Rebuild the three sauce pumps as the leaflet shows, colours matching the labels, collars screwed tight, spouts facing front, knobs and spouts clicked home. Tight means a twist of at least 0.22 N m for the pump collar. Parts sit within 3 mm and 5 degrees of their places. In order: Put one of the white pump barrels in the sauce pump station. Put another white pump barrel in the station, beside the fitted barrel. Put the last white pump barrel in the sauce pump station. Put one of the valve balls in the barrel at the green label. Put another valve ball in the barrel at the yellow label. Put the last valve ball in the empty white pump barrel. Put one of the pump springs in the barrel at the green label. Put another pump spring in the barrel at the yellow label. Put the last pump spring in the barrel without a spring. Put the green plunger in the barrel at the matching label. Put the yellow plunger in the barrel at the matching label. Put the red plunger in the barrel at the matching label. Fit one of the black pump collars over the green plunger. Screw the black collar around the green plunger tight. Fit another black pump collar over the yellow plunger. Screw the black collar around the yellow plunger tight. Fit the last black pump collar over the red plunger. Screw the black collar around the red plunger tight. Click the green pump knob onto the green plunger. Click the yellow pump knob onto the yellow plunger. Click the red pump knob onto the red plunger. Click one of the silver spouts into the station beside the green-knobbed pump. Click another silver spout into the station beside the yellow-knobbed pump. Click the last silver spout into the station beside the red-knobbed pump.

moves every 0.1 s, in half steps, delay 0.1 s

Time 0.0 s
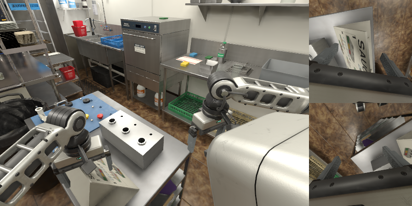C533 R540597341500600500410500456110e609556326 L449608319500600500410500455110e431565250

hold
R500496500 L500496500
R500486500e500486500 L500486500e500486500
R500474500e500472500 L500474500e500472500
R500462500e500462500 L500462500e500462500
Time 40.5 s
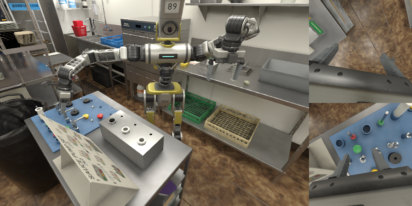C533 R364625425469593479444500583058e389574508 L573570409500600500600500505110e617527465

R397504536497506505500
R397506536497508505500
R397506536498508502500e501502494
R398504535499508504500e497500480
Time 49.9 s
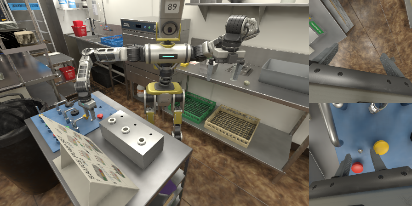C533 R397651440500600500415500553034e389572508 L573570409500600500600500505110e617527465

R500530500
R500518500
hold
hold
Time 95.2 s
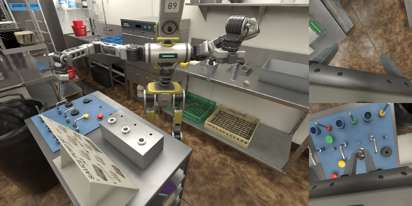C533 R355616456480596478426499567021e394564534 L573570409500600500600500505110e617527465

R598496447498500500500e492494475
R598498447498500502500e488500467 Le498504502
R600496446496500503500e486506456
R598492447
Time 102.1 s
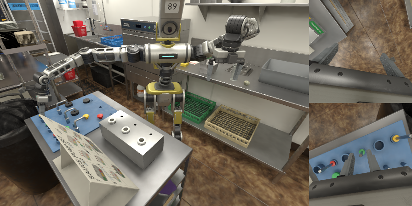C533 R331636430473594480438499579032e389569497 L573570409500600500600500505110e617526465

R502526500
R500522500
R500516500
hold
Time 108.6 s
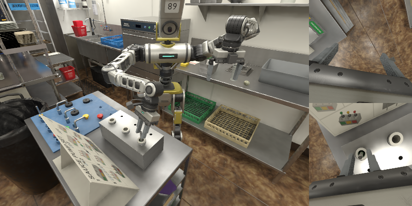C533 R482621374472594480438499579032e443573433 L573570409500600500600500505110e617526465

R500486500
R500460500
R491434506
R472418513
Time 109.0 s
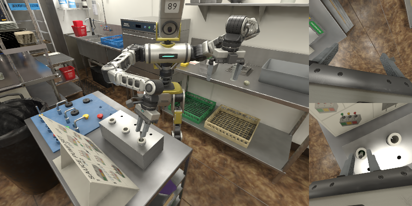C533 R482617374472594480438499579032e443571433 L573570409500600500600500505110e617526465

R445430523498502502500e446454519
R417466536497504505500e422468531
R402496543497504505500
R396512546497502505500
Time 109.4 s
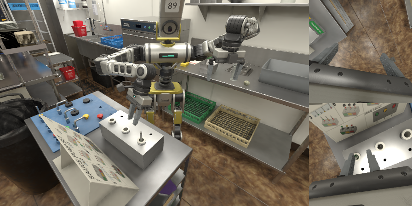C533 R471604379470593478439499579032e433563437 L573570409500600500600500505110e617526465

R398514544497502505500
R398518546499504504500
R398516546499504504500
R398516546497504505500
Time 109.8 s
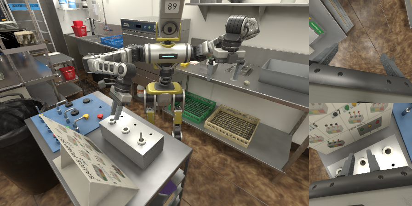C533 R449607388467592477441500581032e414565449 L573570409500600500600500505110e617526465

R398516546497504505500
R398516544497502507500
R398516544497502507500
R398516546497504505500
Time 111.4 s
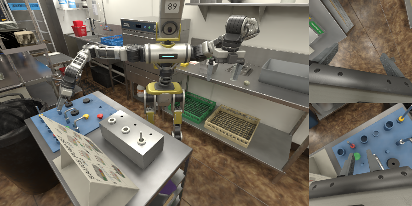C533 R361621427453583472448499586032e389566514 L573570409500600500600500505110e617526465

R398514546497504505500e505498528
R398516546497504505500
R398516546495504507500
R400516545
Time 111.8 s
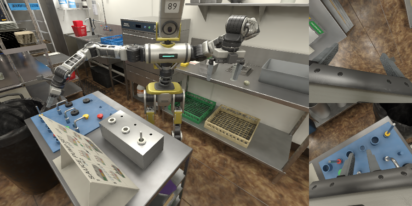C533 R339624437449581471450500587032e390566520 L573570409500600500600500505110e617526465

R400514545497502505500
R400516545497502507500
R409522540497502507500
R424530533
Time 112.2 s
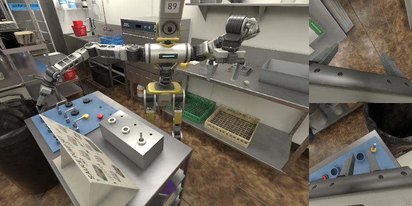C533 R317627447445578470452500588032e390566519 L573570409500600500600500505110e617526465

R451534521498502502500
R479536508
R496536501
R502532500
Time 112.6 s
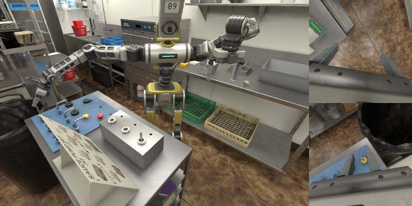C533 R306634452443577470453500588032e389567512 L573570409500600500600500505110e617526465

R500528500
R502524498
R500516500
hold
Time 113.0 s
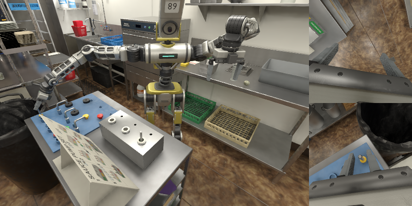C533 R306640452443577470453500588032e389568509 L573570409500600500600500505110e617526465

hold
hold
R502500498500500500468
hold
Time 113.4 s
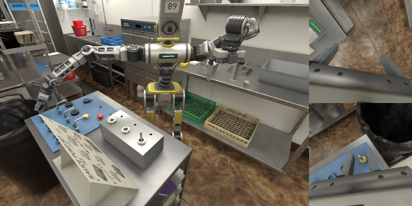C533 R306641452443577470453500588027e389568509 L573570409500600500600500505110e617526465

R500500500
hold
R500488500e502504510
R502466500e502502522
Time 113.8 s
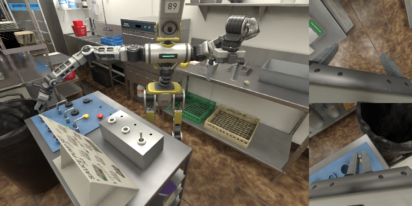C533 R306641452443577470453500588009e389568509 L573570409500600500600500505110e617526465

R519450493e502498536
R546444482500498500500e504490548
R570448472500496500500e508486549 Le500498500
R587452465500496500500
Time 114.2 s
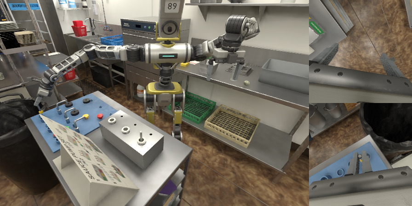C533 R313631449444577469452500588009e389568516 L573570409500600500600500505110e617526465

R595458462500496500500
R599460461500494500500
R599462461
R599464461500496498500
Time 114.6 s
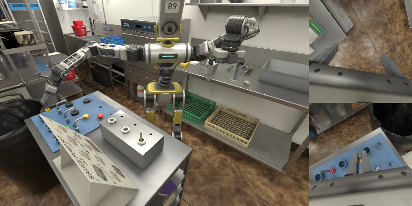C533 R333621441444576467449499586009e391565524 L573570409500600500600500505110e617526465

R601468459500494498500e500502500
R603474460502494500500e496510490
R604480458502494500500
R606486456
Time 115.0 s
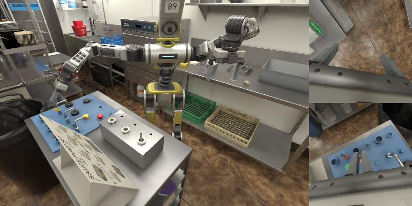C533 R354614433445576466446499584009e391565524 L573570409500600500600500505110e617526465

R606494458500494498500
R604496458500494498500
R604496458502494500500
R604496458502494500500
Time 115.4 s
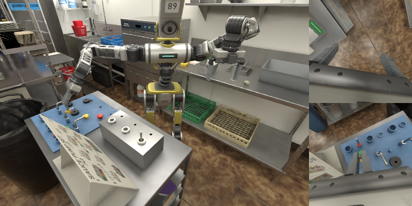C533 R377612424447577464443500582009e389565516 L573570409500600500600500505110e617526465

R604494458
R605494460500496500500
R604494458500494500500
R604496458500494500500
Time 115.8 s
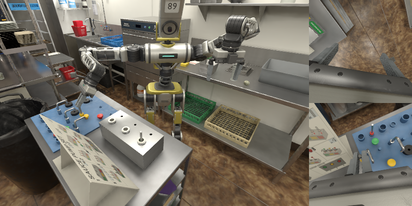C533 R399611415448577462440499580009e389567499 L573570409500600500600500505110e617526465

R604496458500494500500
R604494458500494500500e531506397
R604494458
R604492458500496500500
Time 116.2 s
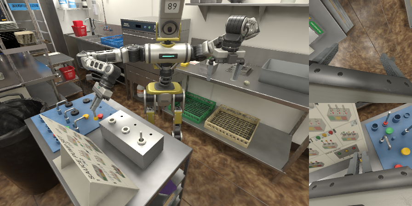C533 R422610406450577460437499577009e394570478 L573570409500600500600500505110e617526465

R605496460500494498500
R605496460500494498500
R603496460500494500500e569490417
R599498461500494500500e572466425 Le500498500
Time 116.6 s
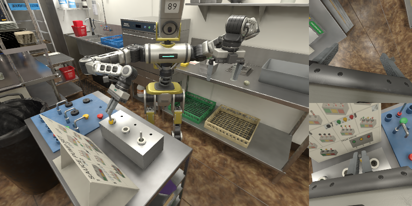C533 R444609397452577459434499575009e406571457 L573570409500600500600500505110e617526465

R582502468e562464445
R557512478500496500500
R532514486
R513508494
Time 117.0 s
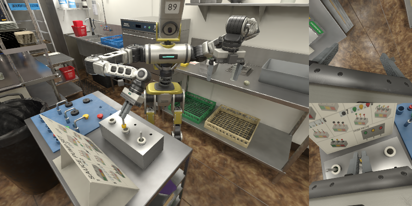C533 R460610391452577457432498573009e419566445 L573570409500600500600500505110e617527465

hold
hold
R500510500
R500522500
R500532500
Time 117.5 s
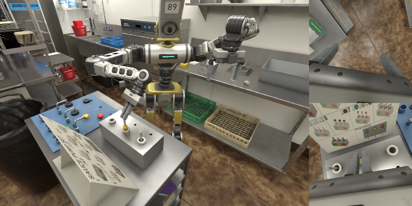C533 R461612391453577457432499573009e421567444 L573570409500600500600500505110e617527465

R500536500
R500532500
R500524500
R500514500
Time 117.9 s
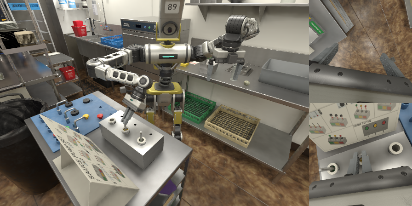C533 R460619391452577457432499573009e421570444 L573570409500600500600500505110e617527465

hold
hold
hold
R500500500500500500523
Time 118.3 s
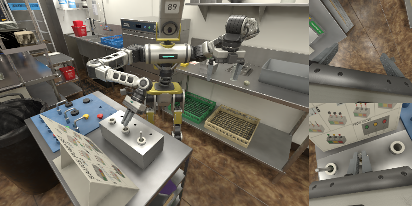C533 R460620391452577457432499573009e421571443 L573570409500600500600500505110e617527465

hold
hold
hold
R500486500
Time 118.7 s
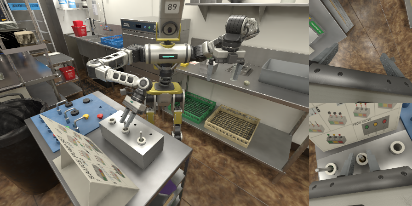C533 R460620391452577457432499573032e421571444 L573570409500600500600500505110e617527465

R500462500
R492438501502500498500
R476422504e480456516
R453430508503500495500e461450533
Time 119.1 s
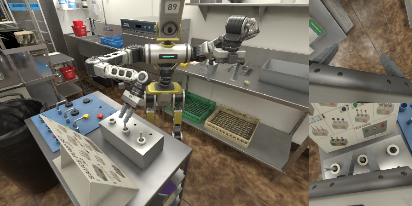C533 R459611391453577457432499573032e420568444 L573570409500600500600500505110e617527465

R423460513507500493500e440462555
R405492516509498492500
R397510515509498490500
R397518515509498490500
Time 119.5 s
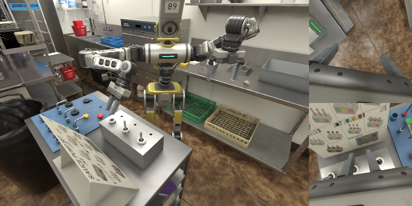C533 R443604394458582461431499572032e409561454 L573570409500600500600500505110e617526465

R399518517507498493500
R399518517507498493500
R397518515509498490500
R397518515509498490500
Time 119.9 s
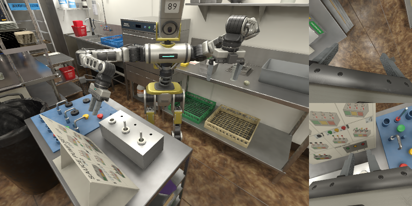C533 R421608397464586465430499571032e397564471 L573570409500600500600500505110e617526465

R399518517509498492500
R399520517509498492500
R399520517507496493500
R399522517507496493500
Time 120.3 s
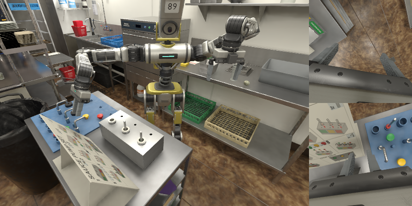C533 R399612401470591470428499570032e392566484 L573570409500600500600500505110e617526465

R401528517509498492500
R403534514509498492500
R405540516507498493500
R407546516507498493500
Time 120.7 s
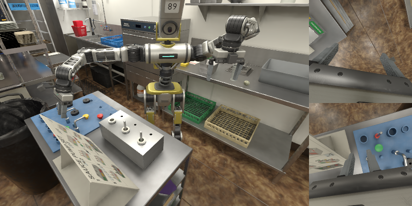C533 R378619404476594475427499568032e390567490 L573570409500600500600500505110e617526465

R409550515507498493500
R421552511507498493500
R437552511505498495500
R461546507504500497500
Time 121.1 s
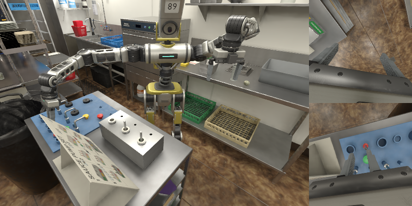C533 R360630407482596480426500567032e391569487 L573570409500600500600500505110e617526465

R484540503
R498534500
R500530500
R500526500
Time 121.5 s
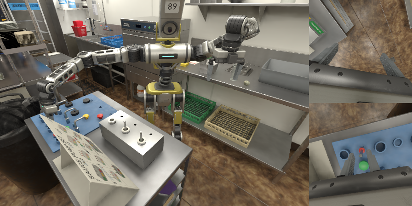C533 R356638408483597481426500567032e392571484 L573570409500600500600500505110e617526465

R500522500
R500514500
hold
hold
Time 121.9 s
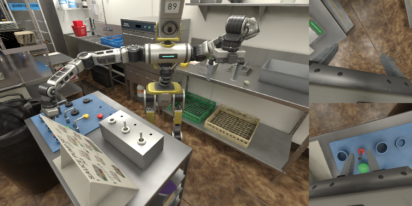C533 R356642408483597481426500567032e392572483 L573570409500600500600500505110e617526465

hold
R500500500500500500468
hold
hold
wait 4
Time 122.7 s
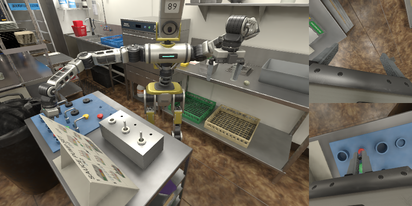C533 R356642408483597481426500567009e392572483 L573570409500600500600500505110e617526465

hold
R500488500
R502468500
R508442501
R518424501
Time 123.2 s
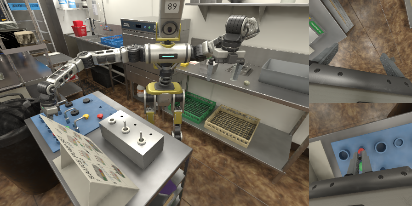C533 R356637408483597481426500567009e392571484 L573570409500600500600500505110e617526465

R539422502
R569432500
R589444501
R596452502
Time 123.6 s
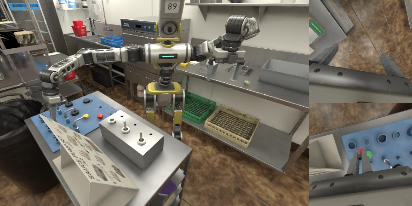C533 R367622408483597481426500567009e390568489 L573570409500600500600500505110e617526465

R600460501
R604470501
R608480500502498500500
R609486500e505490481 Le500500500
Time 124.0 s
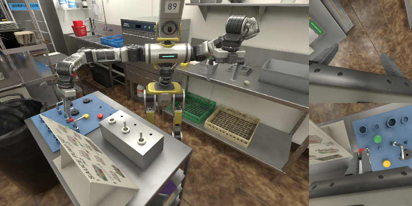C533 R389614408482597481426500567009e390567491 L573570409500600500600500505110e617526465

R610490502
R610488502
R610492502
R608490500
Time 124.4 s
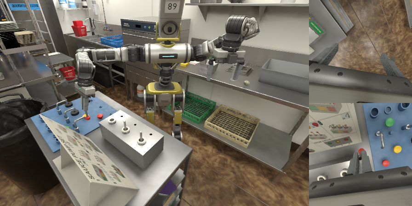C533 R412611409482597481426499567009e391566485 L573570409500600500600500505110e617526465

R604492501
R600494501
R585502502
R561510502
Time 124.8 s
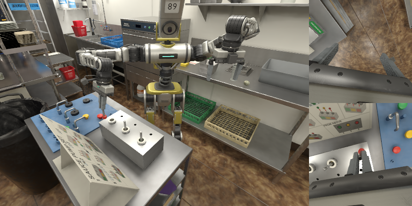C533 R434610409482597481425499567009e395565474 L573570409500600500600500505110e617526465

R535512500
hold
R502502500
hold
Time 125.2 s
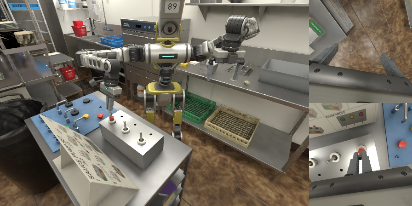C533 R440612409482597482425499567009e398565469 L573570409500600500600500505110e617526465

hold
R500510500
R500522500e502496500
R500532500e500502500
R502534500
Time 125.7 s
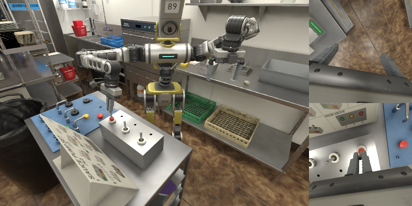C533 R440614409482597482425499567009e398565469 L573570409500600500600500505110e617526465

R500532500
R500526500
R500514500
hold
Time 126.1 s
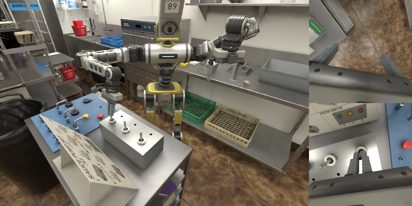C533 R440621409482597482426499567009e398567469 L573570409500600500600500505110e617526465

hold
R500500502502500500540
R500500500502500500540
R500500500500500500540
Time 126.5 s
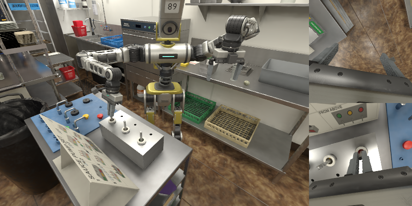C533 R440621409483597482426499567023e398567469 L573570409500600500600500505110e617526465

R500500500500500500521
hold
hold
hold
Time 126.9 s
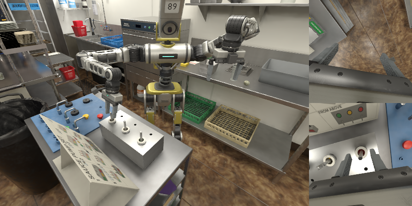C533 R440621409483597482425499567049e398567469 L573570409500600500600500505110e617526465

hold
R500496500
R496474503
R489452506500496498500
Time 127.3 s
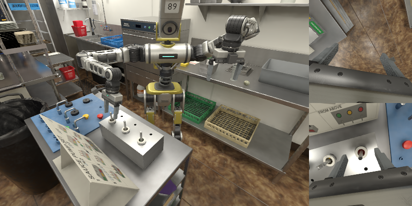C533 R440621409483597482425499567070e398567469 L573570409500600500600500505110e617526465

R469452519502484498500
R447466535504470497500
R432488544506464497500
R427506547506464497500
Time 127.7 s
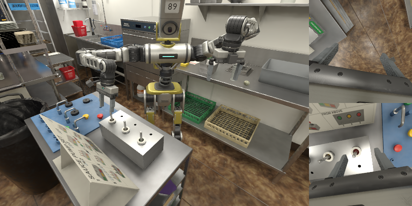C533 R434612413486597482418499558070e394565477 L573570409500600500600500505110e617526465

R427516547508464497500
R427520547508462497500
R427524547506462499500
R427526549506462499500
